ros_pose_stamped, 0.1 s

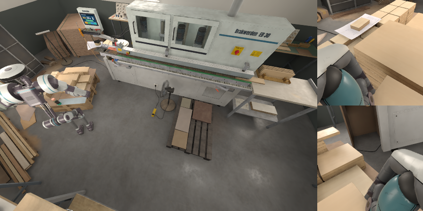R 677 -103 492, 60 27 -75, 40 -92 -1, 0, tips 30 55 100, 25 65 155, 9 55 93. L 816 337 500, 17 -44 -88, -80 -58 13, 0, tips 30 -54 100, 25 -67 156, 9 -55 93. Base. Camera -1344 -1027 2154, 49 -24 -84, -42 -91 1
right_pose: {position: {x: 0.6774, y: -0.1030, z: 0.4924}, orientation: {x: -0.916, y: -0.191, z: -0.345, w: 0.077}}
right_gripper: {position: 0.0000}
right_thumb: {thumb_x: 0.0300, thumb_y: 0.0547, thumb_z: 0.0998}
right_index: {index_x: 0.0248, index_y: 0.0653, index_z: 0.1553}
right_middle: {middle_x: 0.0088, middle_y: 0.0549, middle_z: 0.0933}
left_pose: {position: {x: 0.8161, y: 0.3373, z: 0.4998}, orientation: {x: 0.871, y: -0.427, z: 0.177, w: 0.164}}
left_gripper: {position: 0.0000}
left_thumb: {thumb_x: 0.0296, thumb_y: -0.0545, thumb_z: 0.0998}
left_index: {index_x: 0.0246, index_y: -0.0665, index_z: 0.1555}
left_middle: {middle_x: 0.0089, middle_y: -0.0546, middle_z: 0.0934}
base: {forward: 0.0000, left: 0.0000, turn_left: 0.000}

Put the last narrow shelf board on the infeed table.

right_pose: {position: {x: 0.6901, y: -0.1256, z: 0.5375}, orientation: {x: -0.906, y: -0.222, z: -0.347, w: 0.099}}
right_thumb: {thumb_x: 0.0299, thumb_y: 0.0546, thumb_z: 0.0998}
right_index: {index_x: 0.0315, index_y: 0.0337, index_z: 0.1404}
left_pose: {position: {x: 0.8003, y: 0.2847, z: 0.5396}, orientation: {x: 0.874, y: -0.414, z: 0.185, w: 0.174}}
left_thumb: {thumb_x: 0.0296, thumb_y: -0.0545, thumb_z: 0.0997}
left_index: {index_x: 0.0315, index_y: -0.0316, index_z: 0.1393}
base: {forward: 0.0001, left: -0.0001, turn_left: 0.000}
